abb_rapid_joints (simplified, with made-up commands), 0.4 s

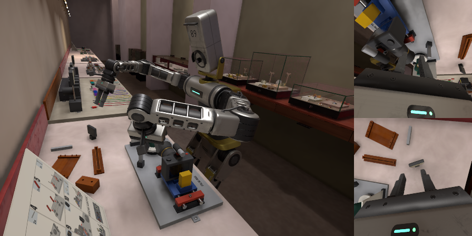R joints 107 47 -96 90 -89 72 23, 567 -216 1020, 41 15 -90, 35 -94 0, 40. L joints 99 53 -91 80 -56 103 -99, 440 261 999, -32 -38 -87, 76 -65 1, 30. Torso joints 358. Base. Camera 640 805 1354, -43 -82 -38, -89 44 7
T_ROB_R: MoveAbsJ [107.0,47.0,-96.5,89.6,-88.5,72.3,23.5], v10, fine, tool0;
T_ROB_R: g_MoveTo 40.3;
T_ROB_L: MoveAbsJ [99.1,53.4,-90.9,79.5,-56.2,102.9,-98.6], v10, fine, tool0;
T_ROB_L: g_MoveTo 30.5;
Set_torso [357.9];
Set_base [0.0,0.0,0.0];

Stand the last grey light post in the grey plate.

T_ROB_R: MoveAbsJ [99.5,33.0,-100.0,75.8,-107.9,55.4,43.8], v300, fine, tool0;
T_ROB_R: g_MoveTo 37.3;
T_ROB_L: MoveAbsJ [107.1,70.3,-89.9,100.0,-74.1,106.3,-97.8], v300, fine, tool0;
